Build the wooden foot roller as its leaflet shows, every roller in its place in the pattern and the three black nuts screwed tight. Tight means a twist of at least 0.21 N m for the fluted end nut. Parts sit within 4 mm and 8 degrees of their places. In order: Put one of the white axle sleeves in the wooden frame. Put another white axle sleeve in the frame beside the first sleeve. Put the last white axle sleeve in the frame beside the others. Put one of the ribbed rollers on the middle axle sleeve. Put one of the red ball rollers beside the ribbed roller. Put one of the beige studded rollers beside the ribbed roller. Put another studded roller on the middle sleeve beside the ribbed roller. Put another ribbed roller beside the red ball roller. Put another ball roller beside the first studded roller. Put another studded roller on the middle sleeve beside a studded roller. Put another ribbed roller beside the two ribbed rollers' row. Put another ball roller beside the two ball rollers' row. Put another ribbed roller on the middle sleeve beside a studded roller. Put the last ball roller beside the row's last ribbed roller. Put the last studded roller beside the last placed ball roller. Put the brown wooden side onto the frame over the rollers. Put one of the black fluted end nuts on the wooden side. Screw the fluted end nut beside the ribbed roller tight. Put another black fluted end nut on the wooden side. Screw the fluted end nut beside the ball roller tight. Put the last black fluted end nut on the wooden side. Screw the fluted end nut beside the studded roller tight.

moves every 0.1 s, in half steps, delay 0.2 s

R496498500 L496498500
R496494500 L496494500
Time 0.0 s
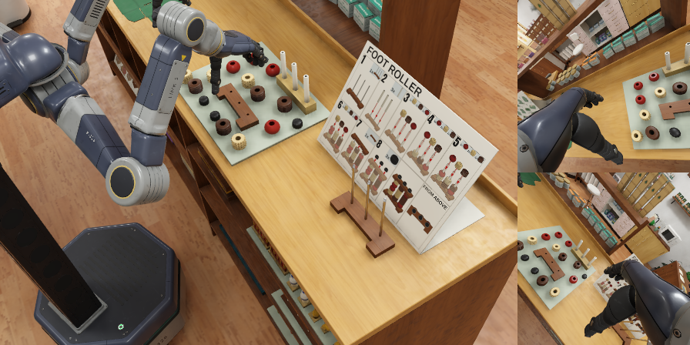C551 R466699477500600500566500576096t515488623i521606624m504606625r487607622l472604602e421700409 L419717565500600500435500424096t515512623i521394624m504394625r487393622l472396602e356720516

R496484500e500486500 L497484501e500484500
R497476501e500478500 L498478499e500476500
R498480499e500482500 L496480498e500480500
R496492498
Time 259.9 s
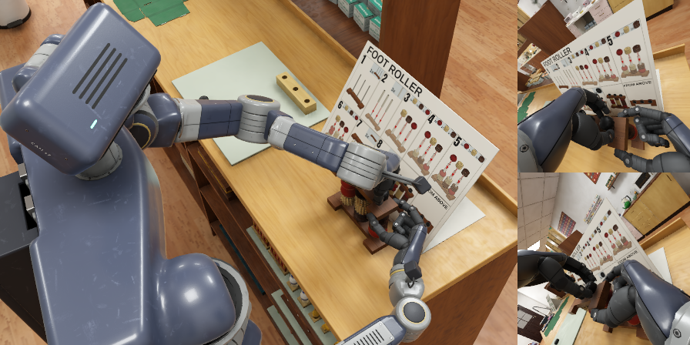C551 R542745414449500586586500551033t515513624i515578625m506545563r490543556l478542551e481742314 L541738421500600500459500409027t515475624i524432625m507433625r490460566l478461559e477708450

Lt502476493i499508497m499510496r500500497l501500497
Lt501480495i499507498m499508497
L497498501499520502500t502479493i499510497m500509496r500500497l501500497e494492519
L499498502499560502500t502480494m500509497r500500497l501500498
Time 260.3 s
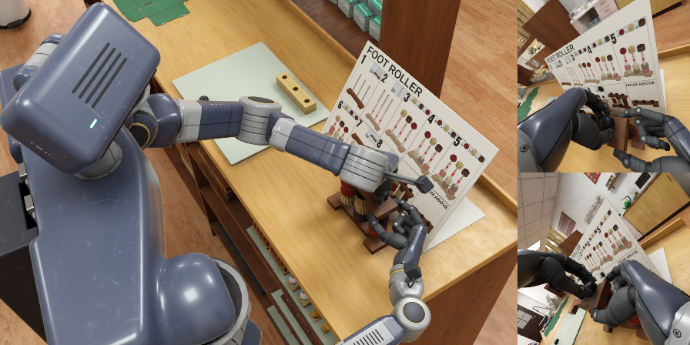C551 R542745414449500586586500551033t515513624i515578625m506545563r490543556l478542551e481742314 L541738421500600500459500409023t515472624i524435625m506435624r490460564l479461558e477708450

L499500502500592500500t501481494i498509497l500500498
L497498501500602500500t501479493i498509497r500500497l500500498e436500576
L497498501500604500500t501477492m500509496l500500498
L497500501498606499500t501476492i499511497m500510496r500499497l500499498e432492566
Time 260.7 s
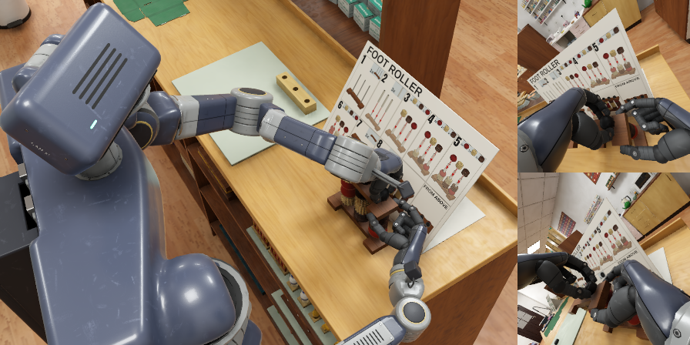C551 R542745414449500586586500551033t515513624i515578625m506545563r490543556l478542551e481742314 L541738421499600500421500438022t516472624i523435625m506435624r490460561l479461555e468708463

L497498501498604499500t501477492i499510497l500499498
L497498501498598499500t501478493
L500500500498596499500t501480493m499509496r499499499l500499499
L500498500498596499500t500481494i498509497m499509497
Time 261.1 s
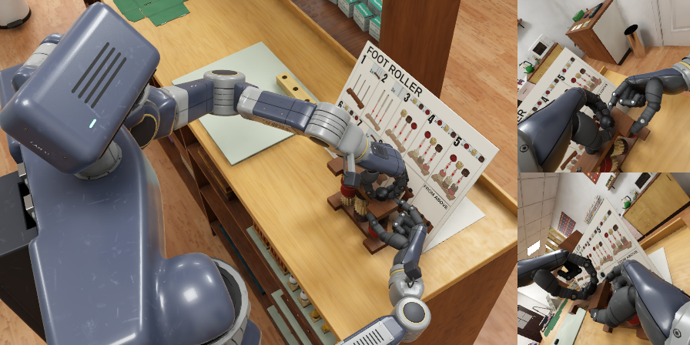C551 R542745414449500586586500551033t515513624i515578625m506545563r490543556l478542551e481742314 L540738421499600501402499520022t516472624i524435625m507435624r490459557l479460552e456706474

L499498502498596499500r500499499l500499499
L499498502498596499500m500508497r500499499
L500498500498598499500
L500498500499602502500r500499499e568466467
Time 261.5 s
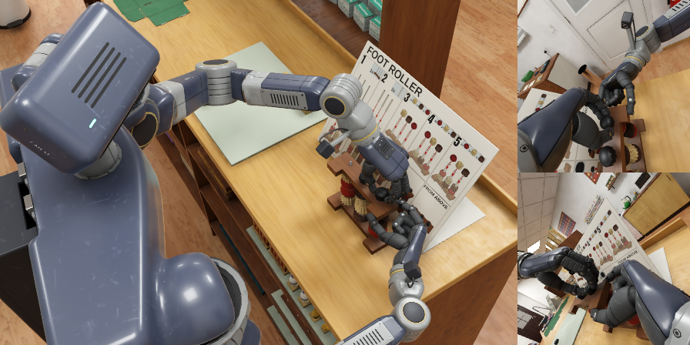C551 R542745414449500586586500551033t515513624i515578625m506545563r490543556l478542551e481742314 L540738421500600501432499573022t516472624i523434625m506435624r490458557l478459551e459702475

L500498500499604502500
L500498500500606500500
L498498499498606499500t500480493i499511497m500510496
L498498499499606502500e583444411
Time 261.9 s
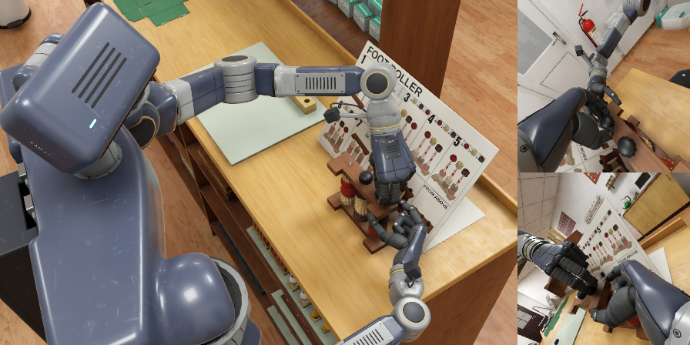C551 R542745414449500586586500551033t515513624i515578625m506545563r490543556l478542551e481742314 L541738421500600501501499600022t516472624i523434625m506435624r490457556l478459551e474694466

L498498499499602502500t500483495i499509498m500508497
L497498496500572500500t500494498i499503499m500503499
L496498498500534500500t500501500i499499500m500499500
L496498500502476501500t500502500i500498500m500498500
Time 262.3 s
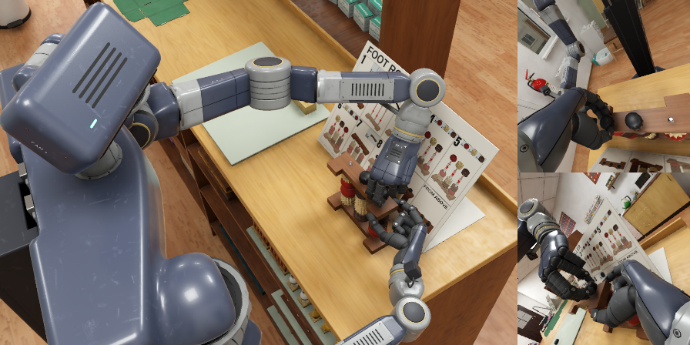C551 R542745414449500586586500551033t515513624i515578625m506545563r490543556l478542551e481742314 L541738421500600500571500570023t516472624i524434625m506434624r490457556l478459551e488685450

L496500500502424501500t499503500i500497500m500497500e456532569
L496500500500400500500t500504500i500496500m500496500
L496498500500394500500t500503500e422546585
L496496498500392500500t500503500i500499500r500502502l500501501
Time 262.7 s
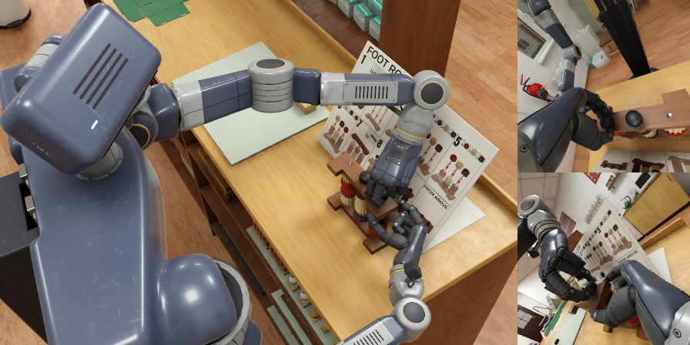C551 R542745414449500586586500551033t515513624i515577625m506545563r490543556l478542551e480742314 L541738421500600501536499593030t516475624i523430625m506431625r490457556l478459551e480691460

L498498499498392499500i500499500m500498500r500502506l501502505
L498498499499394497500r500501505l500501504e422536546
L496498498499398497500t499501501m500499501r500500503l500501503
L497498496498402499500r500500502l500500502
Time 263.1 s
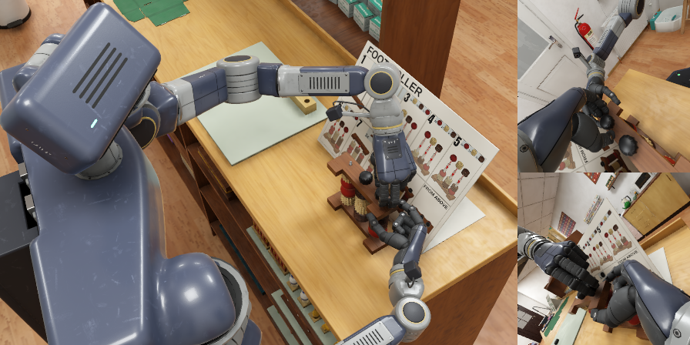C551 R542745414449500586586500551033t515513624i515578625m506545563r490543556l478542551e480742314 L541738421499600501467499594035t516478624i523428625m506428625r490460560l479460554e463700474

L497498496498406499500r500500502e469522506
L498498499500408500500r500500502l501500502
L498500499500408500500r500500502
L499500497500406500500r500500502l500500502
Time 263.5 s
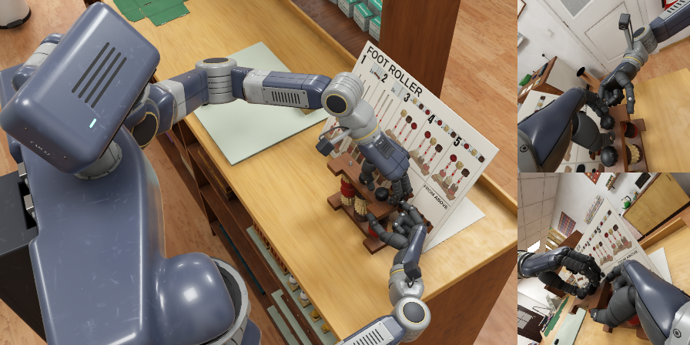C551 R542745414449500586586500551033t515513624i515578625m506545563r490543556l478542551e481742314 L540738421500600500409499541036t515479625i523428625m506427626r490459563l478460557e455704476

L498500499500400500500r500500502l500500502
L498500499502394501500r500500502e560508448
L498500499502392501500
L500498500502392501500t500494500i500503501m500506500
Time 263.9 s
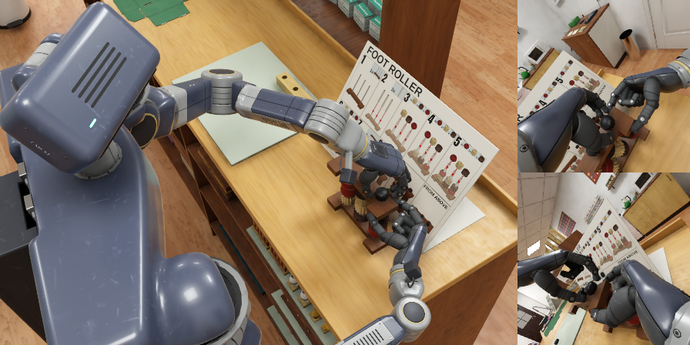C551 R542745414449500586586500551033t515513624i515578625m506545563r490543556l478542551e481742314 L540738421500600499402500479036t515479625i523428625m506427626r490459565l478461559e463708468

L498500499502394501500e572496418
L496500498504406502500t500494500i500504500m500506500
L496500500503446504500t501500500i500506500m500504500
L496500500501482503500t501493498i500503499m500502499
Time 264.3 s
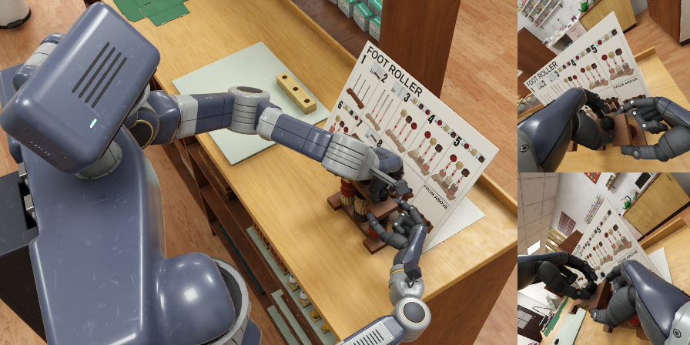C551 R542745414449500586586500551033t515513624i515578625m506545563r490543556l478542551e481742314 L541738421501600499446500416029t514475625i523430626m506433626r490459566l479461559e476708453

Lt502484496i500506498m500506497r500500497l500500498
Lt502476493i499508497m500509496
L497498501500512500500t501484495i499506498m500507497r500500497l501500497
L499498502500552500500t501483495i499506498m500507497r500500497e474498543
